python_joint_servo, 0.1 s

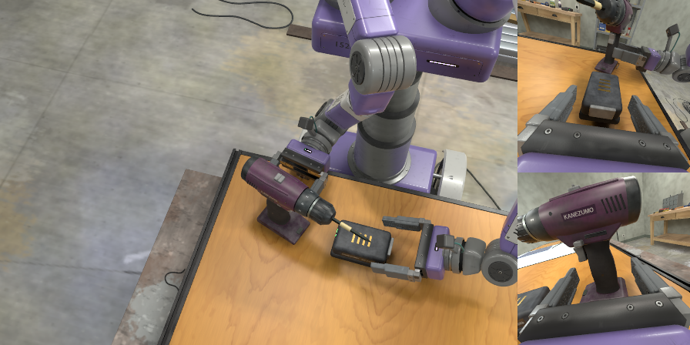R joints -27 105 -27 111 -134 102 27, 462 -163 101, 97 -25 1, -25 -97 -4, 94. L joints 24 88 4 59 47 70 35, 505 58 78, -2 -96 -28, -100 2 1, 94. Torso joints 356. Camera 1008 30 1196, -46 -20 -86, -30 95 -7
right.servo_j([-0.470, 1.833, -0.473, 1.929, -2.340, 1.783, 0.472])
right.gripper.move(0.094)
left.servo_j([0.424, 1.532, 0.067, 1.025, 0.815, 1.218, 0.607])
left.gripper.move(0.094)
torso.move(0.356)

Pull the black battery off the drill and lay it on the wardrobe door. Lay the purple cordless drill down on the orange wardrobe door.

right.servo_j([-0.550, 1.884, -0.425, 2.011, -2.225, 1.838, 0.553])
left.servo_j([0.464, 1.492, 0.045, 1.005, 0.791, 1.292, 0.623])
torso.move(0.358)
